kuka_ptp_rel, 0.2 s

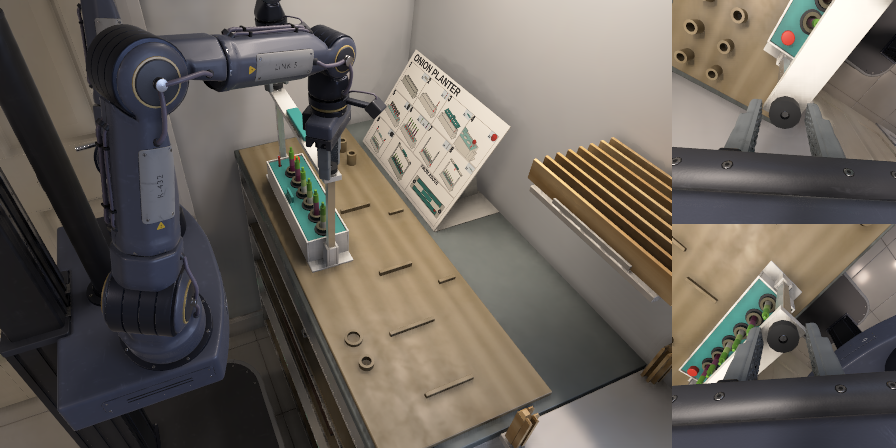R joints -66 32 -47 87 4 77 63, 421 -37 287, 0 0 -100, -66 -75 0, 41. L joints -1 10 -5 90 -20 79 -62, 426 315 287, 0 0 -100, -89 -46 0, 41. Torso joints 583. Base. Camera 144 -745 854, 28 67 -69, 93 -38 0

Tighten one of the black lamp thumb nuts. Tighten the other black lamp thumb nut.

R: PTP_REL {A1 3.34, A2 -1.47, A3 5.44, A4 -0.15, A5 -2.87, A6 0.10, A7 -19.97}
L: PTP_REL {A1 -1.65, A2 -0.02, A3 -1.83, A4 0.04, A5 0.27, A6 -0.05, A7 22.43}
